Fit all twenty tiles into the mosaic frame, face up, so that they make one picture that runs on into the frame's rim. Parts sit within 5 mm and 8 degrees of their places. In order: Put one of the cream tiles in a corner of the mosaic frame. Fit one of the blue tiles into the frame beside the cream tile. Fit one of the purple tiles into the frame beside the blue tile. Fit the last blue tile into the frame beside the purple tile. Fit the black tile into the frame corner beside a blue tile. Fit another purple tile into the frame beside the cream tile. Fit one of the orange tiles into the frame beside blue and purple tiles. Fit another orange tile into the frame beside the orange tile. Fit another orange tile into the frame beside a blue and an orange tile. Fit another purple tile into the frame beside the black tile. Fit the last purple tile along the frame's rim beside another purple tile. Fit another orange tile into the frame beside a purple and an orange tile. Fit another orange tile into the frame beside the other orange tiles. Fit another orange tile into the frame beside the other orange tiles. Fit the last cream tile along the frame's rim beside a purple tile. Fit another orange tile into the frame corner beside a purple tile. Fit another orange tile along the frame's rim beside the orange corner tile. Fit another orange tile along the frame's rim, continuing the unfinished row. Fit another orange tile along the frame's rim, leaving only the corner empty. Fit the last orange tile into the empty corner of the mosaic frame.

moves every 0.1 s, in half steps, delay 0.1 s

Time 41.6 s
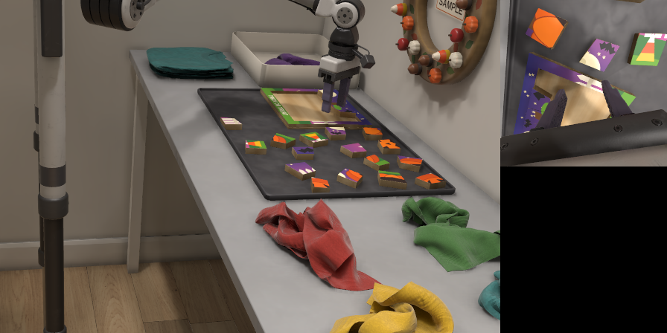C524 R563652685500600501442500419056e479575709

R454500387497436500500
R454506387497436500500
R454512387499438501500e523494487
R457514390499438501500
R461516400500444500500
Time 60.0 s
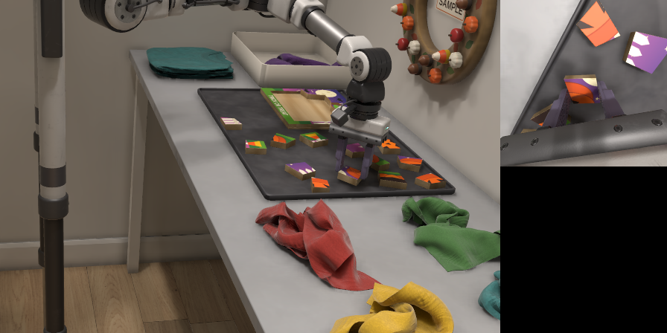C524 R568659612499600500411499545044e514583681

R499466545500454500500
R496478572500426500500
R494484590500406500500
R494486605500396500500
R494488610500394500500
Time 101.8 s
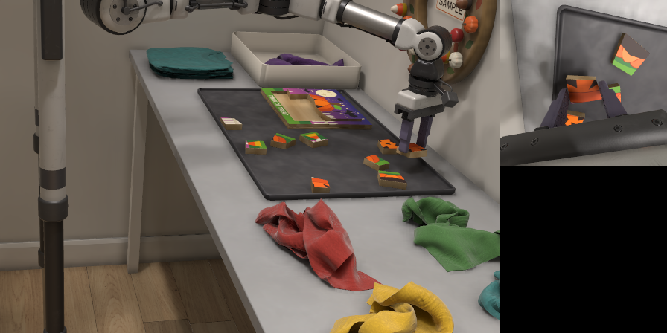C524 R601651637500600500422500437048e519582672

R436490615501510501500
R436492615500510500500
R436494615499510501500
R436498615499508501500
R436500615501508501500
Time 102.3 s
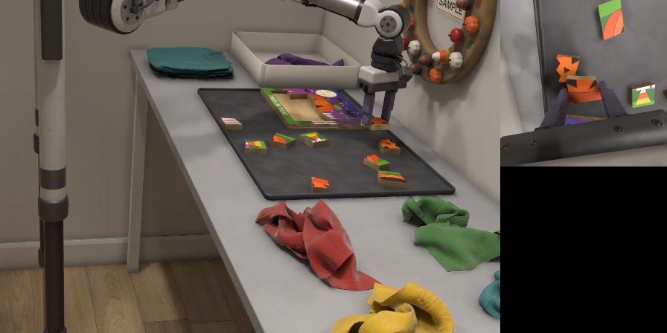C524 R584649666501600500417500444048e500578695

R436504615501510501500
R436506615501510501500
R436508615500510500500
R434510614500510500500
R434512614500510500500
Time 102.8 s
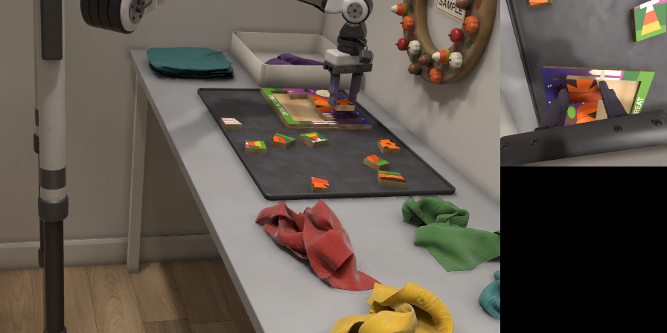C524 R568650694500600500413500451048e480578708

R436514613501510501500
R443514603501508501500
R451512588500506500500
R464514564500504500500
R476516545
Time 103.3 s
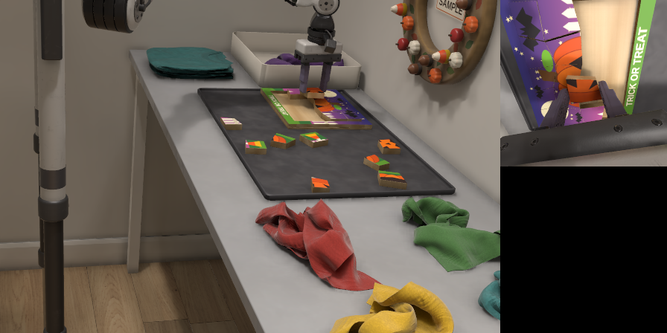C524 R552653721500600500409500458048e464580715

R488512522501502501500
hold
hold
hold
hold
R496502496500498500500
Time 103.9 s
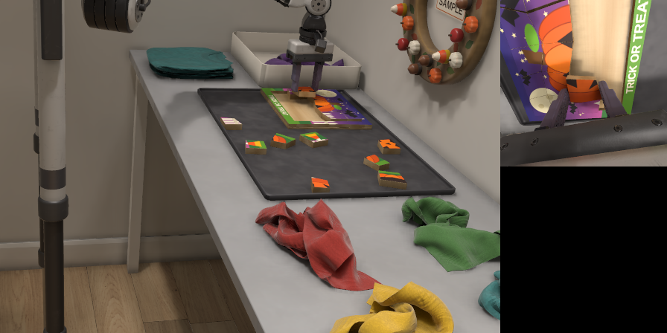C524 R549655727500600500408500460048e462581715

R490506493
R492514494501498501500
R497520497
R504518504
R507510507
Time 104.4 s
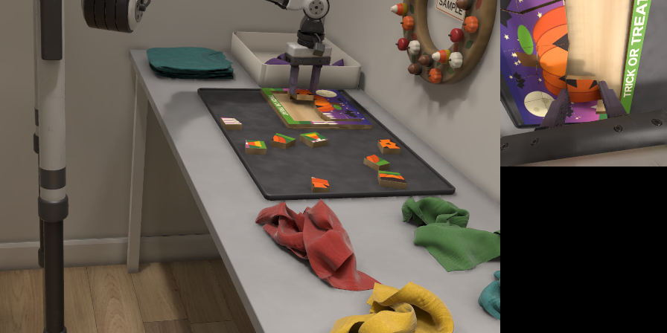C524 R548658726499600501409499459048e461582716

R505504506
hold
hold
R500502500500500500520
hold
hold
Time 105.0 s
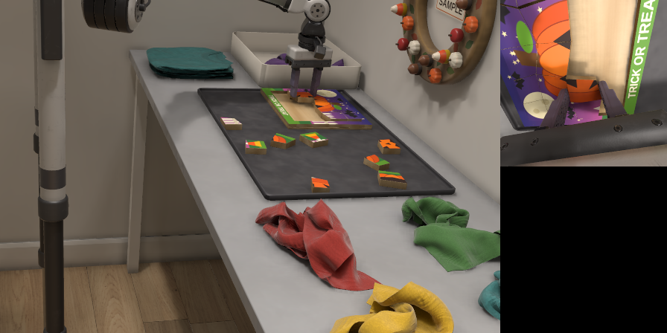C524 R548659727499600501409499459048e462583715

hold
hold
hold
R500498500
R500486500499500499500
R503472497497502497500
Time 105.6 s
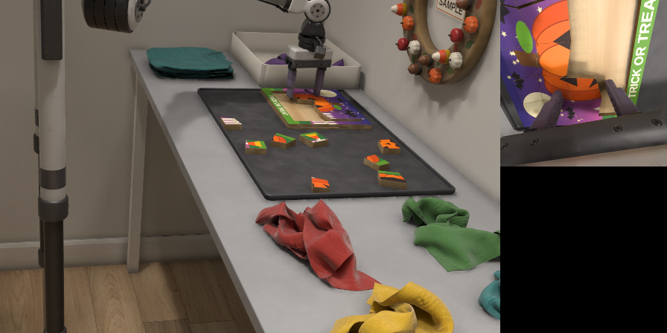C524 R549659727499600500409499459068e462583715

R515472481499516499500
R528482460500534500500
R546488432500552500500
R558486418500566500500
R567484404500574500500
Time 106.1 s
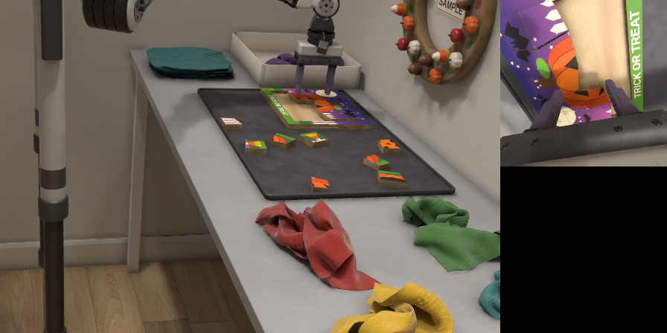C524 R555654717500600499401500484068e466581714

R570486399500574500500
R570492396500574500500
R571498398500574500500
R571502398500574500500
R571506398500572500500
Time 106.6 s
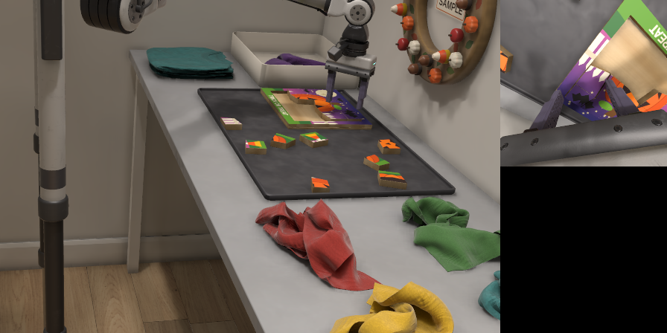C524 R573652692499600500412500547068e483581707

R568512397499572499500
R568516400499572499500
R562516409499566499500
R553516420500556500500
R539516442501538499500
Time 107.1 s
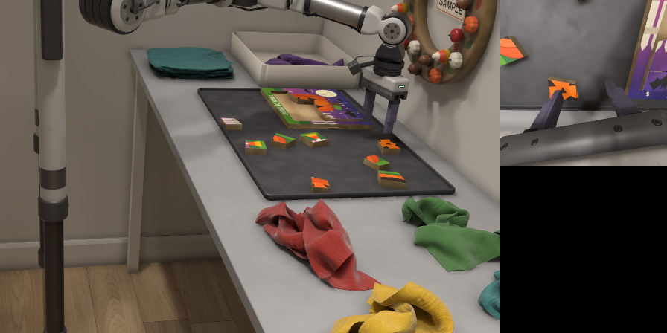C524 R590655668499600499455501589068e503585693

R525514463501522499500
R513508482
R506504495500504500500
hold
hold
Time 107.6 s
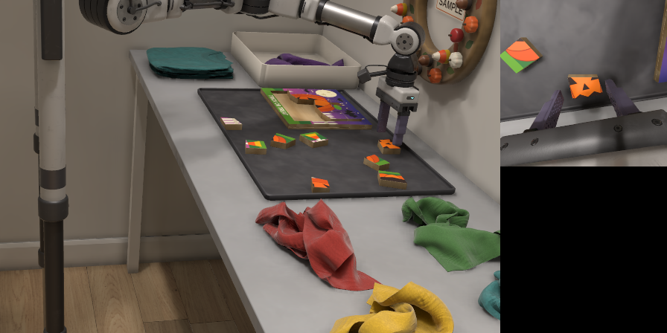C524 R595657661499600500469500595068e510587686

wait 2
R503512503500498500500
R504524504
R504526504
R503518503
R500508500
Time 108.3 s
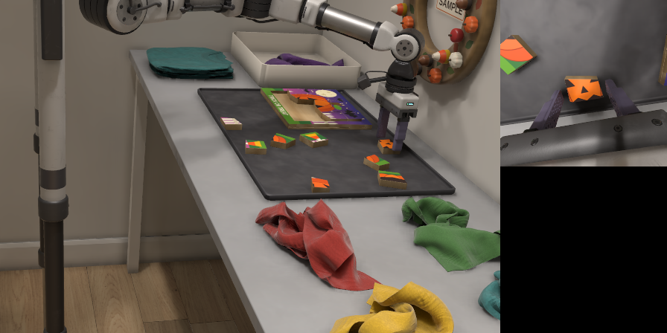C524 R595661662499600500468500595068e510589685

hold
hold
hold
R500500500500500500479
hold
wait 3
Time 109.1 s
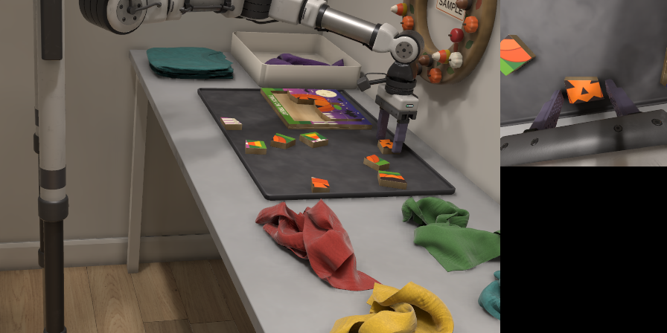C524 R595662661499600500468500595067e510590685

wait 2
R500500500500500500492
R500488500
R500466500
R496452507500488500500
R487456518500468500500
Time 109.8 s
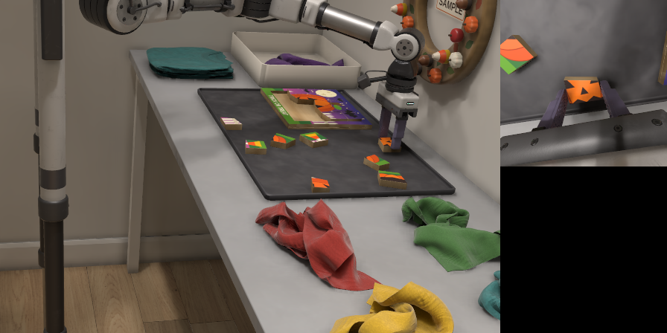C524 R595659661499600500468500595053e510588685

R475470535500440500500
R463478548500416500500
R454482557500402500500
R450486561500398500500
R450488564499396501500
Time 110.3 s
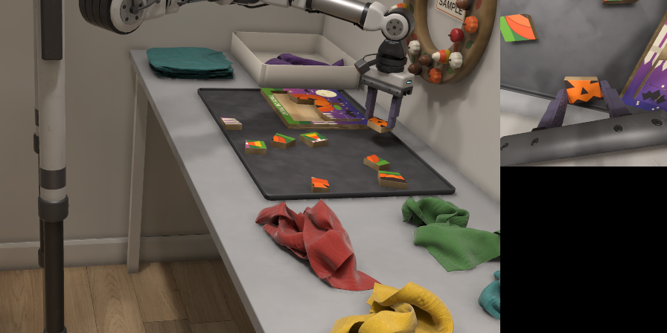C524 R588651670500600500423500564053e502582693

R448490565499396501500
R448492565500396500500
R448494565500396500500e446492537
R448498565500396500500
R448502565500396500500
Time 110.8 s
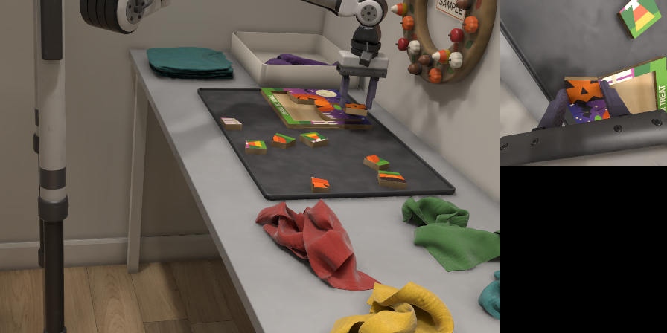C524 R575649686500600500402500479053e488579704

R448506565500396500500
R448508565500396500500
R448510565500396500500
R450512564500396500500
R451514559500404500500
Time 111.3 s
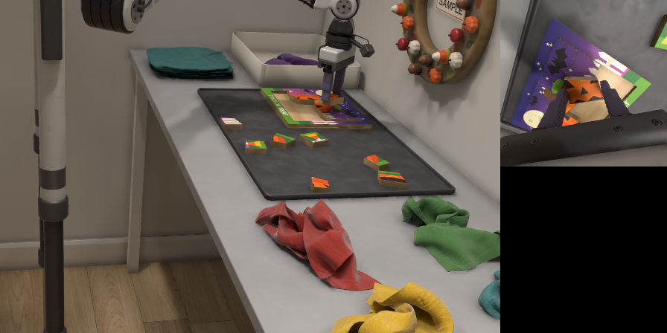C524 R562650703500600500456500410053e474576711

R456514552501416501500
R466514543500434500500
R476516530500456500500
R485514519500476500500
hold
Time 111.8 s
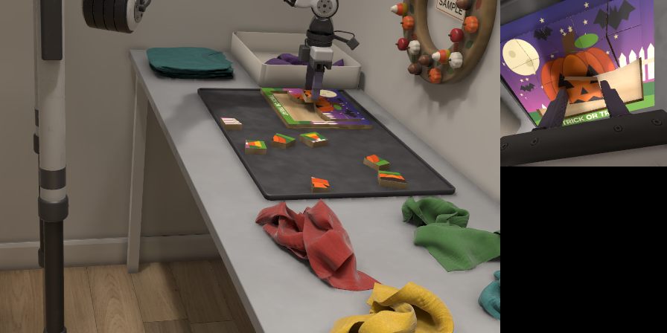C524 R552654715500600500520500402053e465576714

hold
hold
R496504496
R493510493500500503500
R495518494
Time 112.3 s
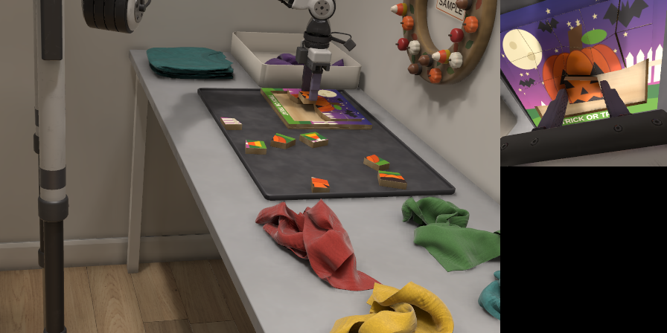C524 R551655715499600500524500403053e464576714

R500522497
R504520504
R507512507
R505506506
hold
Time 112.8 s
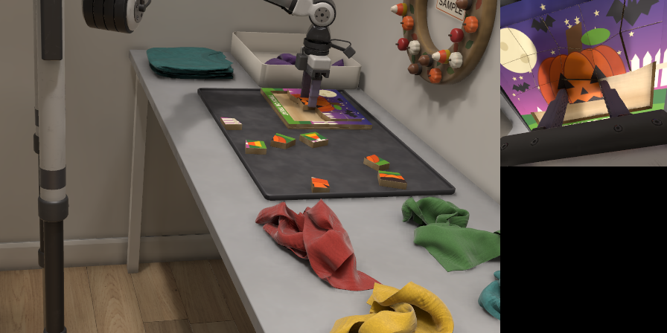C524 R551659715498600500524500403053e465578714

hold
R501502501500500500510
R501500501500500500509
hold
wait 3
R500494500
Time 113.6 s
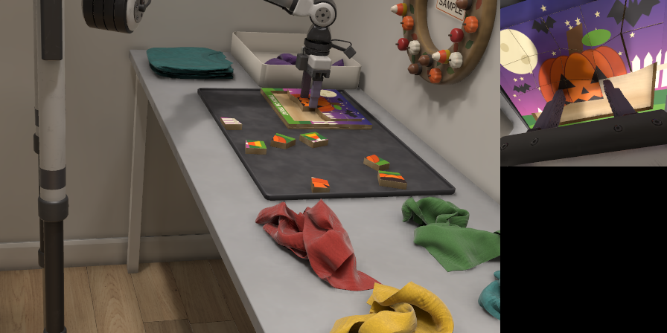C524 R551659716498600500524500403062e466578714

R499480499500500497500
R499474484500506494500
R497480459500520497500
R498488425500536500500
R499488397500548500500
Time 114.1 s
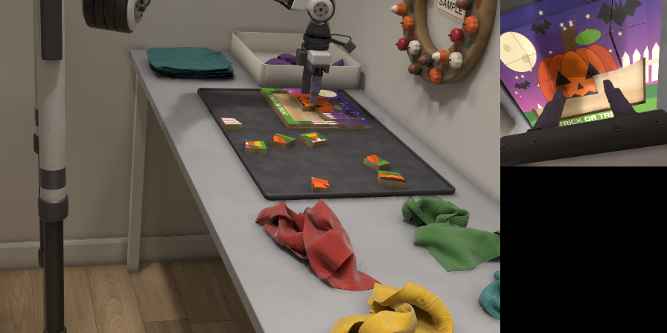C524 R551656712500600500519500402062e464576714

R500486377500556500500
R499486367500560500500
R497490363499560501500
R497492360499560501500
R497494360500560500500
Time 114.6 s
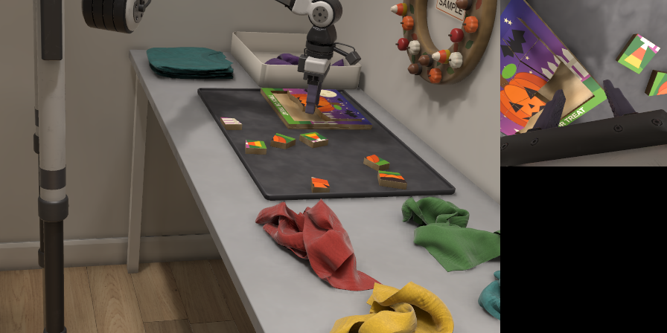C524 R551653682500600500472500404062e469573712

R499496361500560500500
R497500363500560500500
R497502363499560501500
R497506360499558501500
R497508360500558500500
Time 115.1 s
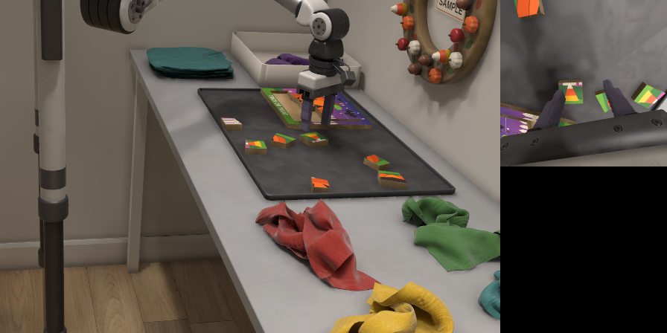C524 R550652647500600500427500432062e485572705

R497512360500560500500
R497514360500560500500e586524431
R498514370497556500500
R498514384499548499500
R497512409500538500500
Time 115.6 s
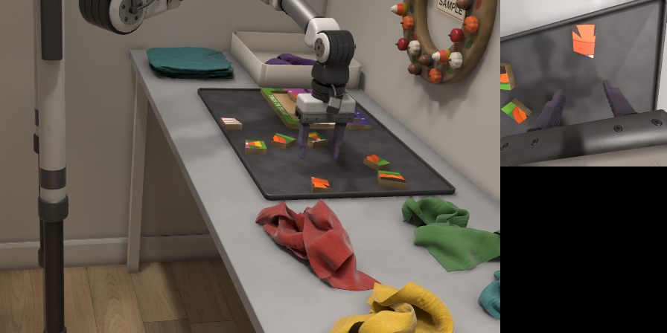C524 R550655613500600500403500476062e506576688

R498512433500524500500
R500510462500512500500
R501506483
hold
hold
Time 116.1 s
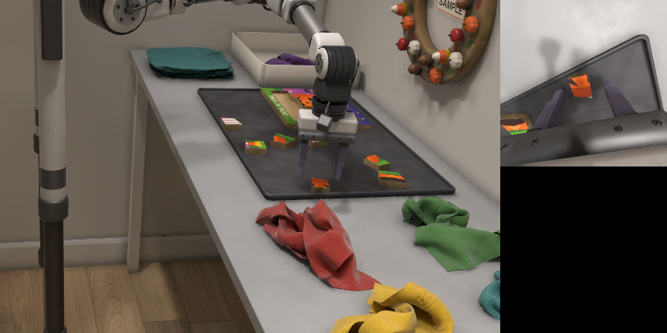C524 R550657598500600500400500496062e515579677

hold
hold
R506510503499500501500
R508522506
R508526506499500501500
R503518503
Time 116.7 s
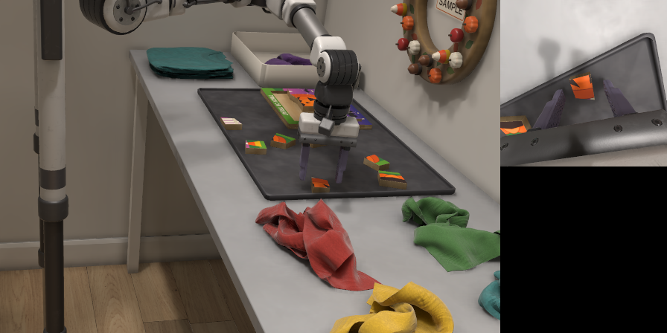C524 R551660598499600500400499496062e515580678

R501508499
hold
R500500500
hold
hold
R500500500
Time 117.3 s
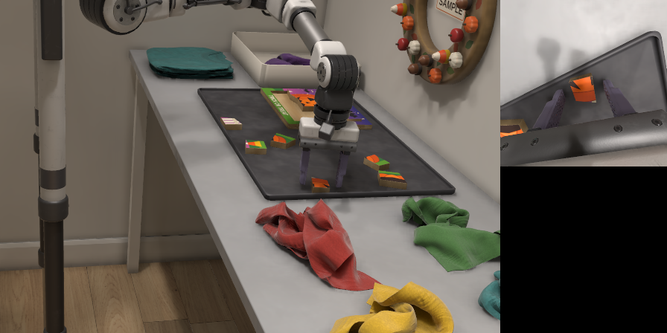C524 R551662598499600499400499496062e515581678

R500500500500500500464
hold
hold
hold
hold
hold
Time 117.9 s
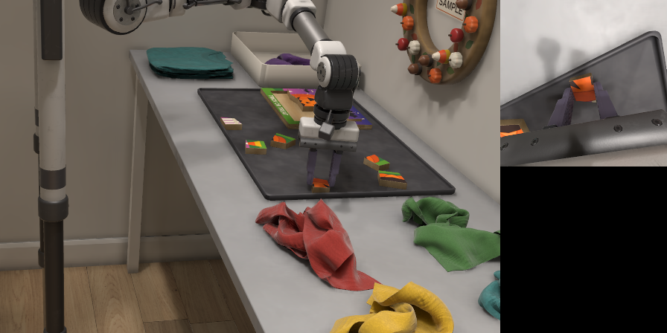C524 R551662598499600499400499496032e515581678

R500496500
R500478500500500500492
R500458503500496500500
R501454521500478500500
R501464545500456500500
R505476572500428500500
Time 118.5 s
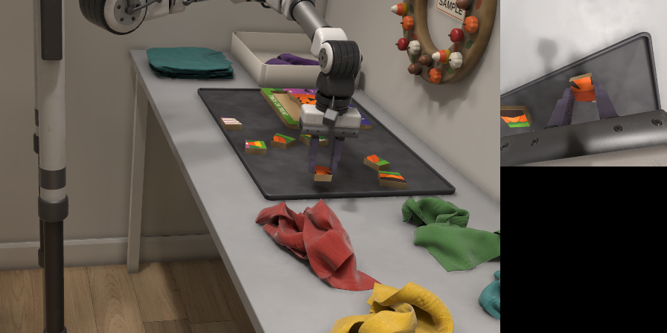C524 R551655601500600499401499486032e514578679

R503484591501408501500
R504486603501400501500
R504488609501398501500
R505488611500398500500
R504490612500396500500
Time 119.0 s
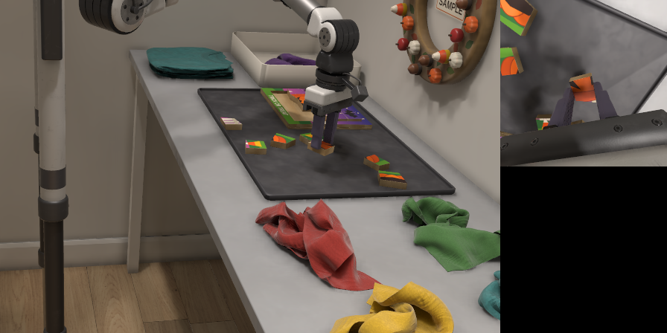C524 R552650625499600499441499419032e501572693

R504492612500398500500
R502496610500398500500
R504498609501398501500
R505500611501396501500
R505504611500396500500
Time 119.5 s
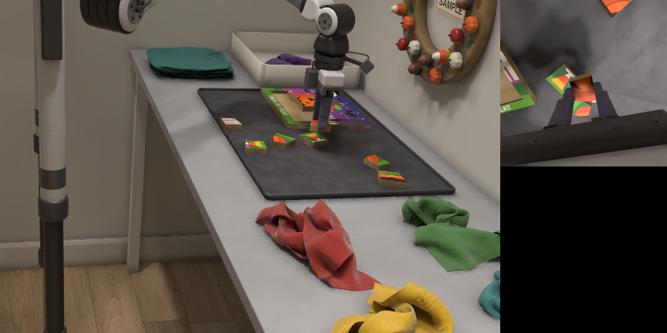C524 R553649653499600499527500404032e485568704

R505506611500398500500
R505508611501398501500e460500519
R504510609501398501500
R502514610503398500500
R504514609501400499500
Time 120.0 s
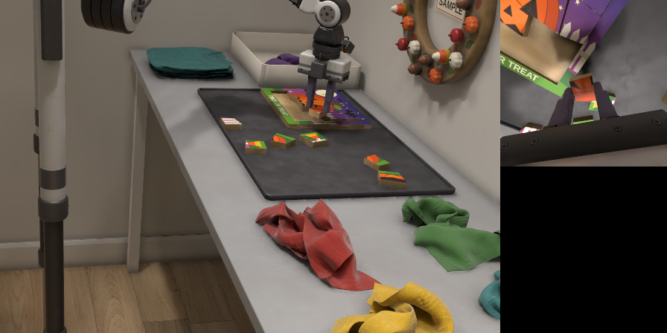C524 R553651680499600499592501461032e474567709

R503512599501410499500
R503512582500424500500
R502514561500446500500
R501516542500468500500
R501510521
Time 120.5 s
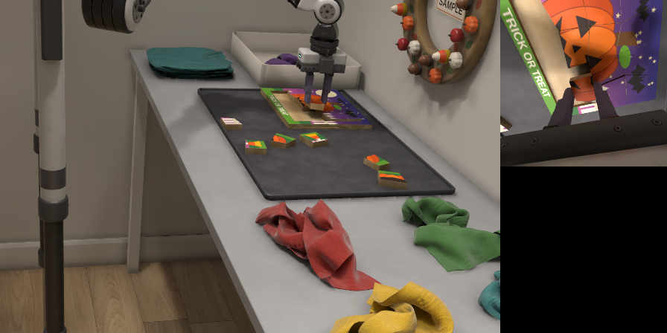C524 R554654701500600499597501526032e470568711

R501504507500496500500
hold
hold
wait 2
R494502497501504501500
R489504497501506501500
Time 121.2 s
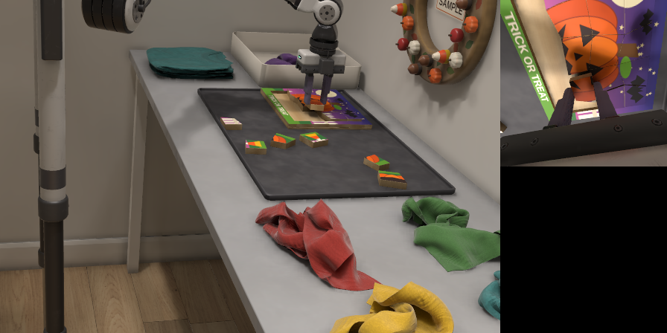C524 R554655703500600499596501529032e470569711

R490512498
R496520501
R503520503
R507514507
hold
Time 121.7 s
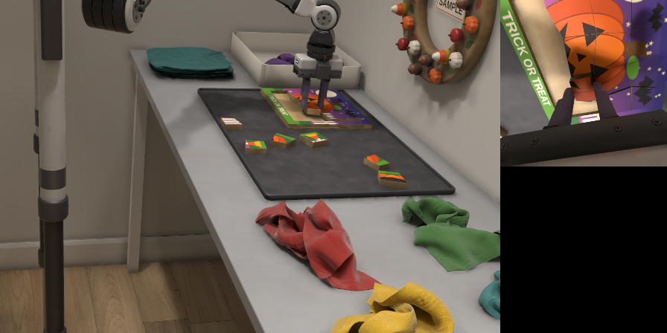C524 R553659703499600500596501527032e469570712

hold
hold
R501500501500500500519
hold
hold
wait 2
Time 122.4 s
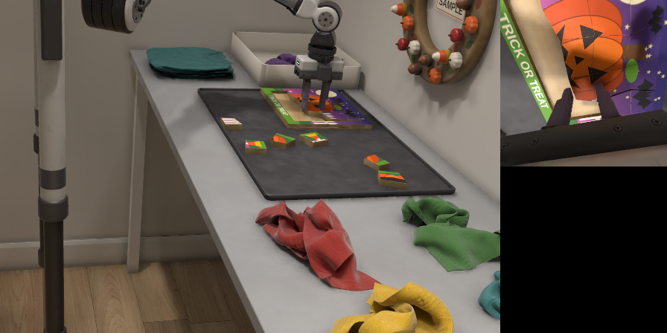C524 R553659704498600499596502527043e470571711

hold
R499494499
R499480499501500499500
R493474496501512499500
R482480490501532499500
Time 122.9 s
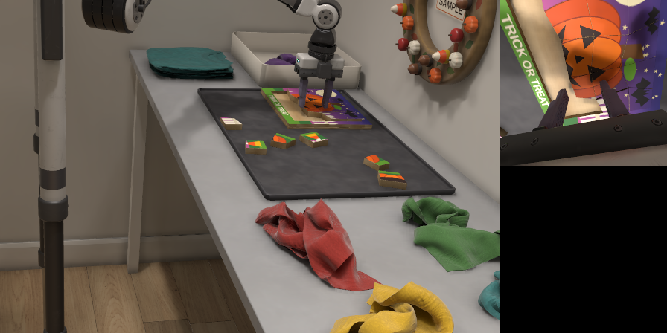C524 R553657704499600500596501526051e470570711

R468490481500558500500
R457492475499582501500
R449490469499596501500
R443488466500602500500
R442490464500602500500
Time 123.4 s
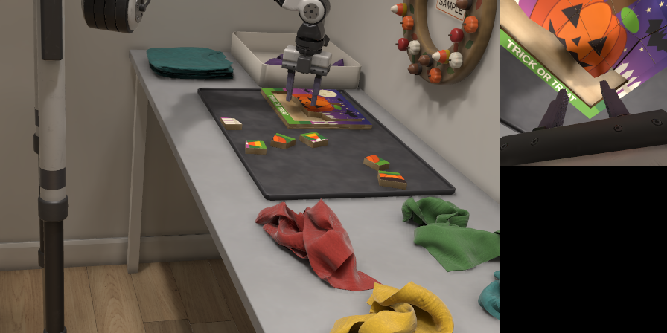C524 R544654698500600500594501465051e462567713

R440494463499602501500e449500510
R440496463499600501500e453506508
R439500464499600501500
R440500466501602501500
R440502466501602501500
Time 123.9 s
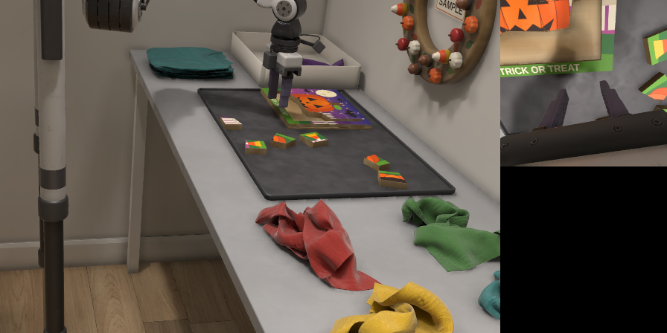C524 R529653688500600500533500405051e449567715

R442504464500602500500
R440508463499602501500
R440510463499602501500
R440512463500600503500
R444512467500594503500
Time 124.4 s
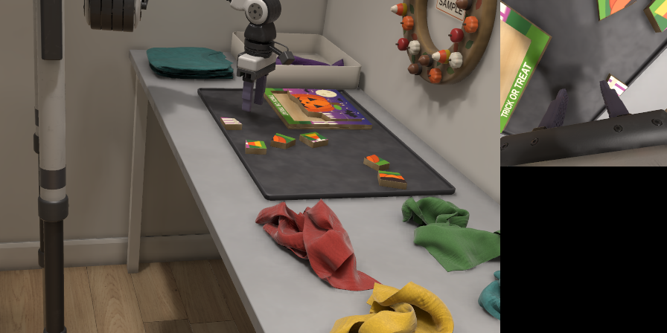C524 R514654679500600500447500415051e438567716

R450512470499584501500
R460512478500564500500
R472512482500542500500
R485508490500522500500
R493504496
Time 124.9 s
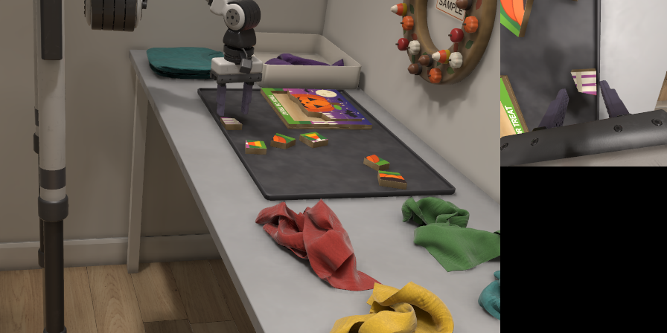C524 R503657673500600500409500458051e431567715

hold
hold
hold
R500512497499500501500
R500524494
R502526496
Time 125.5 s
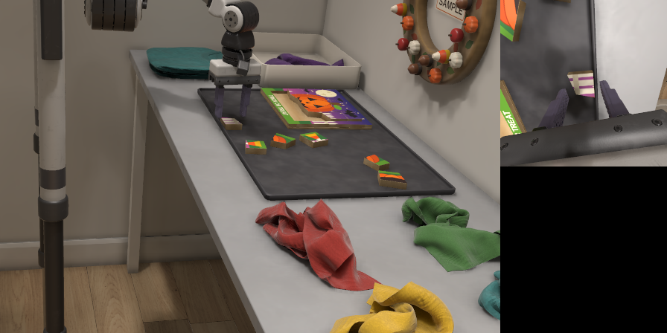C524 R503659672499600500409499460051e431568715

R501518499
R500508500
hold
hold
R500500500500500500479
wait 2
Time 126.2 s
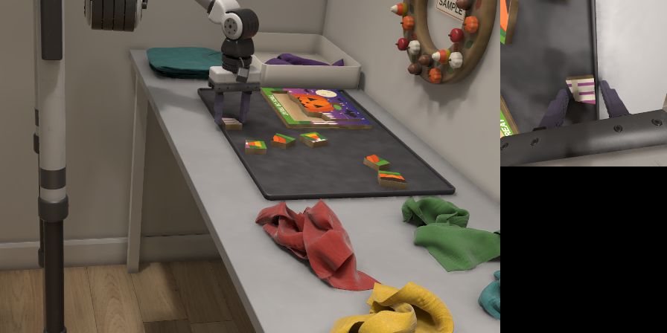C524 R503662672499600500409499460051e432570716

hold
hold
hold
R500496500
R500478500500500500492
R504458502e486482497
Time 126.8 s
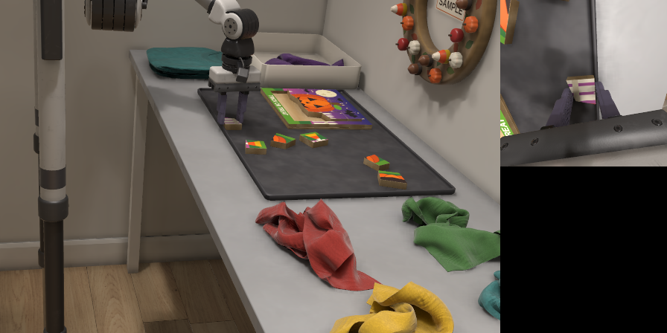C524 R503662672499600499409499460037e432570716

R524452511
R548460518
R577472529500502500500
R595480537
R609486543499502499500
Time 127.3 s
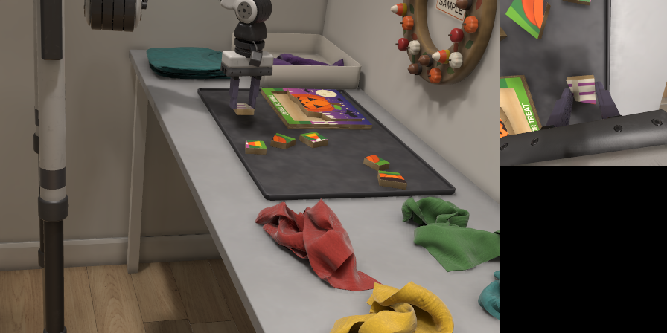C524 R511652675499600500408499460037e436567716

R615492546
R617502546501502499500
R616510545501502499500
R603516540
R588518535
